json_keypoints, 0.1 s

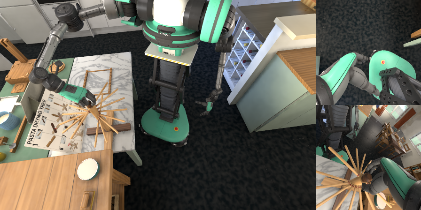R 473 -266 1119, 1 0 -100, -30 95 0, 40, tips 15 19 124, 24 74 126, 6 74 126, -10 40 66, -22 40 59. L -1 282 657, -5 -69 -72, -48 -62 62, 96, tips 15 12 123, 21 -106 124, 4 -106 125, -13 -107 122, -28 -104 102. Base. Camera 698 232 1718, -48 -23 -85, -39 92 -3
{"right": {"points": [472.1, -266.8, 1238.8, 481.8, -295.1, 1118.8, 463.9, -237.9, 1118.9], "thumb": [15.2, 19.4, 124.0], "index": [23.8, 74.5, 125.5], "middle": [6.2, 74.1, 125.5], "ring": [-9.8, 40.2, 65.8], "little": [-21.6, 39.5, 59.1]}, "left": {"points": [5.7, 364.6, 744.2, -28.9, 246.3, 693.5, 27.1, 317.7, 621.2], "thumb": [15.1, 12.0, 123.1], "index": [21.1, -105.7, 124.2], "middle": [4.0, -106.2, 125.3], "ring": [-12.5, -106.9, 121.6], "little": [-28.1, -104.4, 102.2]}, "base": [0.0, 0.0, 0.000]}

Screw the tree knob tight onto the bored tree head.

{"right": {"points": [473.4, -266.5, 1239.6, 494.9, -288.1, 1119.7, 452.7, -245.7, 1119.4], "thumb": [15.3, 19.9, 124.8], "middle": [6.2, 74.0, 125.5], "ring": [-9.8, 40.4, 65.3], "little": [-20.8, 39.6, 59.3]}, "left": {"points": [5.8, 364.8, 744.1, -28.7, 246.5, 693.5, 27.3, 317.9, 621.2], "thumb": [15.0, 12.0, 123.1], "index": [21.1, -105.6, 124.2]}, "base": [-0.1, -0.1, 0.000]}
